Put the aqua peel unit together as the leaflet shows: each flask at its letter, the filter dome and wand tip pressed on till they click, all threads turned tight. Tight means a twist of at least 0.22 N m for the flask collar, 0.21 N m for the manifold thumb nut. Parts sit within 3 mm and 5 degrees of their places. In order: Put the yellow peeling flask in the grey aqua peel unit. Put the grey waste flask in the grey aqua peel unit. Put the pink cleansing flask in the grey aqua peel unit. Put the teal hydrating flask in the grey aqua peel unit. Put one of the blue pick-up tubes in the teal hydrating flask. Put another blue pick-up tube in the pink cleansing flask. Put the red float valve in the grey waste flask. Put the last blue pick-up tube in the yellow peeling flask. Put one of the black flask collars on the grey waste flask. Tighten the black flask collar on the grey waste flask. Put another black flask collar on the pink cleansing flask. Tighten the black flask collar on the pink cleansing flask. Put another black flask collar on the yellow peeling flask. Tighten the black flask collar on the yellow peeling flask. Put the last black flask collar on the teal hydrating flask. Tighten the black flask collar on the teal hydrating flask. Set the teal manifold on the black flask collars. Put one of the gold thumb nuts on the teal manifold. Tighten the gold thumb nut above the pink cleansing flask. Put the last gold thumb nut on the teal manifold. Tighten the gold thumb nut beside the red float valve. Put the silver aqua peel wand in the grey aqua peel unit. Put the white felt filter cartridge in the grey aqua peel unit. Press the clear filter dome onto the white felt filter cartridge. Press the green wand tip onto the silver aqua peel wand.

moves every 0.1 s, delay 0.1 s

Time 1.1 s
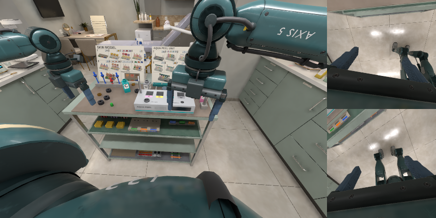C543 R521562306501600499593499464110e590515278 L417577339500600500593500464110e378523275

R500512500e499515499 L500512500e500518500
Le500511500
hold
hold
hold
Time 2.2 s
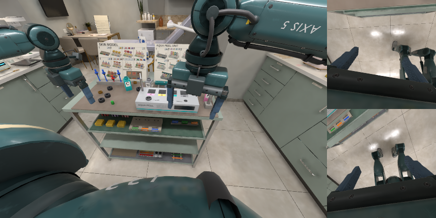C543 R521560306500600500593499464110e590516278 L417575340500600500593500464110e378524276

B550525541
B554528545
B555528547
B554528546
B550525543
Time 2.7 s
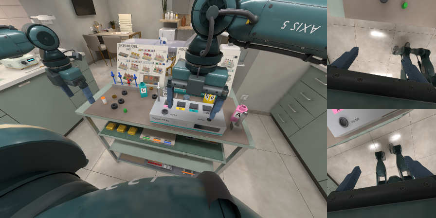C543 R521560306501600499593499464110e591516272 L417575339500600500593500464110e379523273

B543522537
B533517528
B522511519
B510504509
hold
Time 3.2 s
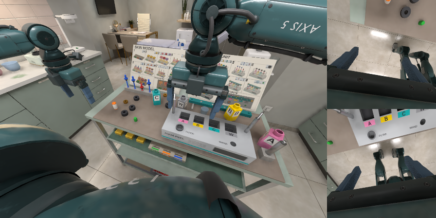C543 R521560306501600499593499464110e590515276 L417575339500600500593500464110e378523274

hold
hold
hold
hold
hold
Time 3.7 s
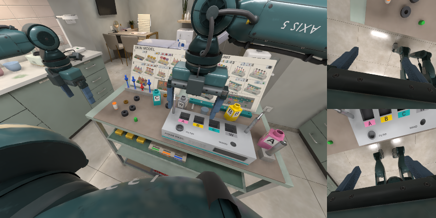C543 R521560306501600499593499464110e590516277 L417575339500600500593500464110e378523275

R510500496500500500460 L509496499500500500460
R520500493500500500460 L520492498500500500460
R528500490500500500460 L528488497500500501460e503514519
R531500489500500500466 L530487496500500501467e506498516
R531500488 L531487496e511475511
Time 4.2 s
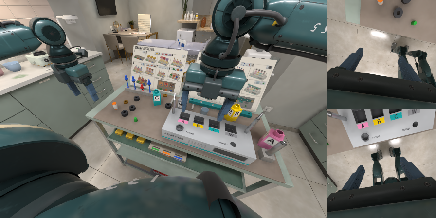C543 R530560303501600500593499464084e597516274 L426571338499600500593501464083e379527280

R538500485 L539483495e519456510
R548500483 L548479494
R554500481 L545481495
R555500480 L534486496
R553500480e533509454 L518493498
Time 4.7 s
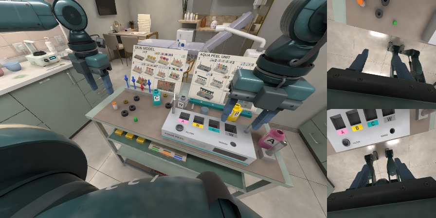C543 R554560294500600500593500464064e615521259 L446562336498600500593501464064e389507286

R553500480 L506497500
R554499480 L501499500
R554500480 L500500500500501500500
R555500480
R554500480
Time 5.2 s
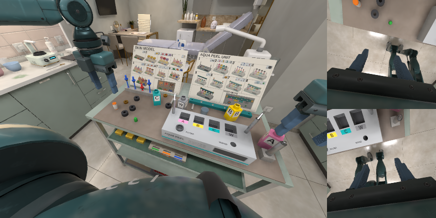C543 R583560283500600500594500465064e630528232 L450561335499600500593501464064e392503287

R554500480
R553500481
R544499484
R532500489
R518500494
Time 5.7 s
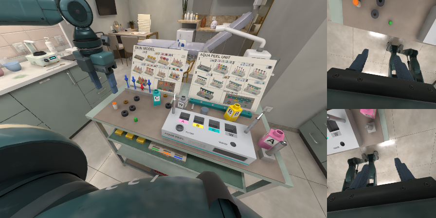C543 R609560273499600500594501465064e634535210 L450561335499600500593501463064e392503287

hold
hold
hold
hold
B502500500
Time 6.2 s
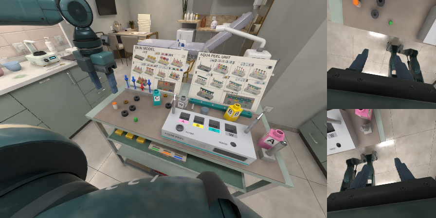C543 R612560272500600500594500465064e634536207 L450561335499600500593501463064e393503287

B512499500
B527498500
B538498500
B539498500
B530498500
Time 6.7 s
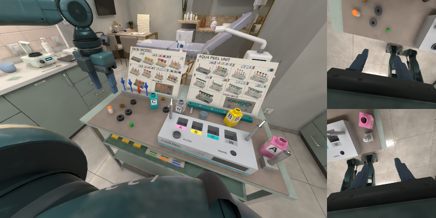C543 R612560272500600500594500465064e634536207 L450561335499600500593501463064e392503287

B514499500
hold
hold
hold
hold
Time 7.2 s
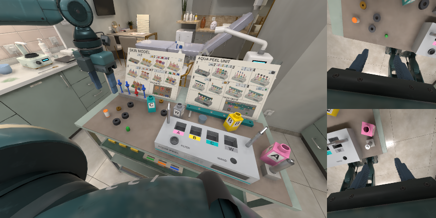C543 R612560272500600500594500465064e634536208 L450561335499600500593501463064e393503288

hold
hold
R496504510500501500484
R492510523500503500500
R487516538500504500500
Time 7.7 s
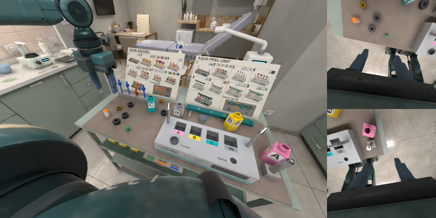C543 R611561275500600500593500464058e634536209 L450561335499600500593501463064e393503287

R483520548500505500500
R481522553500506500500
R481523554500506500500
R481523555501506500500
R481523555501507500500e483502548
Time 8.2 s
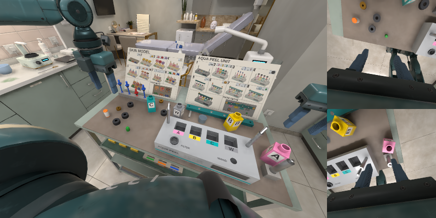C543 R602572301500600498589500454048e632536232 L450561335499600500593501463064e393503287

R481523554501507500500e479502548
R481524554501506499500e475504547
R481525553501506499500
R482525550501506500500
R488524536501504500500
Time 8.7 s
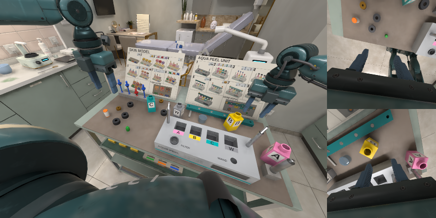C543 R593584327500600499583499445048e619538258 L450561335499600500593501463064e393503287

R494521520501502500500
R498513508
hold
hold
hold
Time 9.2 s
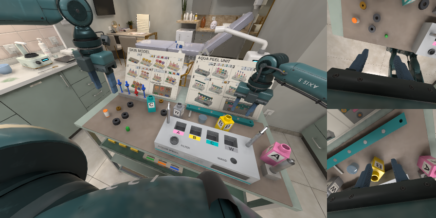C543 R589593338500600499581500442048e612542267 L450561335499600500593501463064e393503287

R494497498
R485494495
R474491491
R467492488500501500500
R475501491
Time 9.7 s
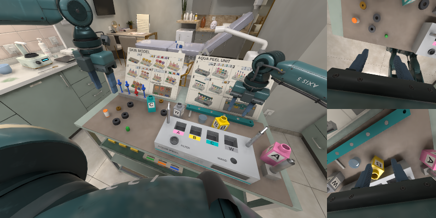C543 R583590336500600500581500442048e612541267 L450561335499600500593501463064e393503287

R488510496
R497510499
hold
hold
hold
R493494497
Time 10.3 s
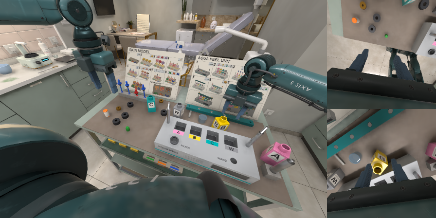C543 R576592333500600500581500441048e612542268 L450561335499600500593501463064e393503287

R485490495
R484497496
R489507497
R495509498
R498504499500499500500
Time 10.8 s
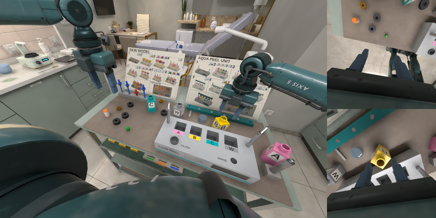C543 R571591332500600499581500441048e611542269 L450561335499600500593501463064e393503287

hold
hold
R500504501
R499509501
R499513501
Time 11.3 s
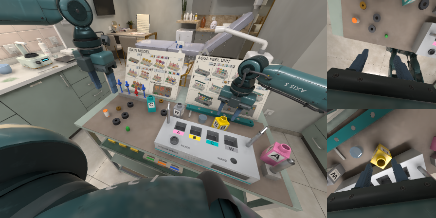C543 R570593331500600500581500441048e611543269 L450561335499600500593501463064e393503287

R500513500
R501510500
R501506500
R500503500
hold
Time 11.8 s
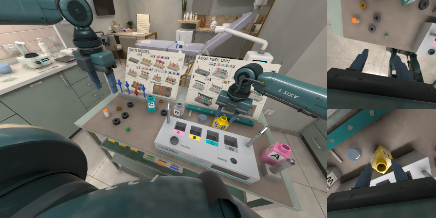C543 R570599331500600499581500441048e611545269 L450561335499600500593501463064e393503287

R500500500500500500471
hold
hold
hold
hold
